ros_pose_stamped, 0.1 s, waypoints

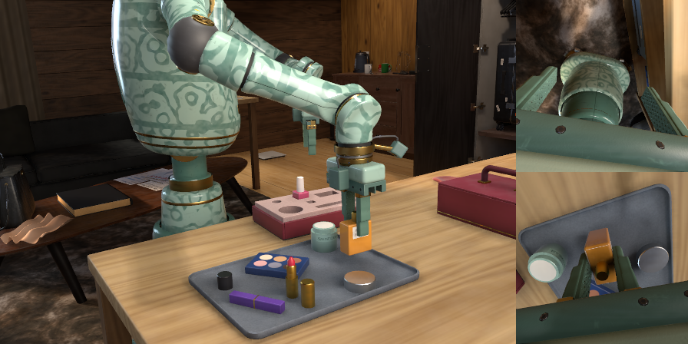R 362 -544 75, 1 -1 -100, 42 -91 1, 27. L 348 23 114, 0 0 -100, 0 -100 0, 110. Base. Camera 185 -1395 394, 1 97 -24, 100 -2 -5
right_pose: {position: {x: 0.3622, y: -0.5441, z: 0.0750}, orientation: {x: 0.976, y: 0.217, z: 0.006, w: 0.005}}
right_gripper: {position: 0.0274}
left_pose: {position: {x: 0.3475, y: 0.0234, z: 0.1137}, orientation: {x: -1.000, y: 0.000, z: 0.000, w: 0.001}}
left_gripper: {position: 0.1100}
base: {forward: 0.0000, left: 0.0000, turn_left: 0.000}

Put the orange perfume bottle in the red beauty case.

right_pose: {position: {x: 0.3625, y: -0.5156, z: 0.1105}, orientation: {x: 0.976, y: 0.219, z: 0.006, w: -0.001}}
right_gripper: {position: 0.0175}
left_pose: {position: {x: 0.3467, y: 0.0228, z: 0.1146}, orientation: {x: -1.000, y: 0.000, z: 0.000, w: 0.000}}
base: {forward: 0.0002, left: 0.0000, turn_left: 0.000}
